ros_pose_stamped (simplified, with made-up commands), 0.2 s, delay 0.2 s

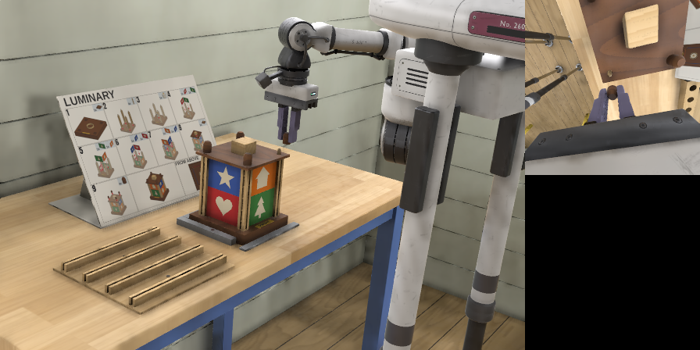R 566 -13 1051, 1 0 -100, 99 12 1, 18. Base. Camera -470 1175 1509, 64 -69 -33, -71 -70 7
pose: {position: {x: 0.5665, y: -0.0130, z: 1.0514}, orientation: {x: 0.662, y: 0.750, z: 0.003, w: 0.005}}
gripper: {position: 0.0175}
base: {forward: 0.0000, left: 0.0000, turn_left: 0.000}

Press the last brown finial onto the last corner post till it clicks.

pose: {position: {x: 0.5656, y: 0.0021, z: 1.0558}, orientation: {x: 0.662, y: 0.750, z: 0.004, w: 0.003}}
gripper: {position: 0.0004}
base: {forward: 0.0001, left: -0.0002, turn_left: 0.000}
